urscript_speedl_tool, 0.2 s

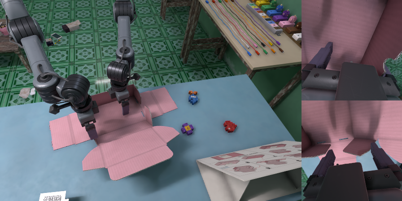R -195 662 376, 2 100 -3, 43 -3 -90, 94. L -94 733 535, 0 100 0, -45 0 89, 94. Base. Camera 748, 5 79 61, 100 -6 0

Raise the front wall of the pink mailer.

speedl(in_tool([0.005, -0.103, -0.028, 0.17, 0.01, 0.00]), a=5) # right
rq_move(1) # right
speedl(in_tool([0.000, 0.000, 0.000, 0.00, 0.00, 0.00]), a=5) # left
rq_move(0) # left
set_base([0.000, 0.000, 0.00])
